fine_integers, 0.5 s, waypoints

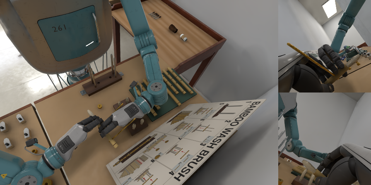R 458 -98 77, -22 79 -57, 12 60 79, 10, tips 15 32 124, 24 57 125, 6 58 125. L 497 -86 67, -10 -68 -72, -22 72 -66, 9, tips 15 -34 124, 24 -58 125, 7 -58 125. Base. Camera 678 -138 586, -39 39 -84, 60 79 9
45797,-9799,7729,-110,-25791,-13037,1001,1519,3241,12376,2368,5702,12538,590,5783,12493,49714,-8579,6748,2478,-27567,10817,931,1506,-3366,12395,2400,-5803,12535,651,-5791,12495,0,0,0

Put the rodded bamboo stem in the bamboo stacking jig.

45774,-9806,7754,-113,-25791,-13036,2596,1517,2351,12395,2381,6758,12550,594,6772,12514,49701,-8568,6754,2475,-27571,10815,0,1623,-4646,12044,2232,-5272,12309,605,-5202,12211,-1,-10,1
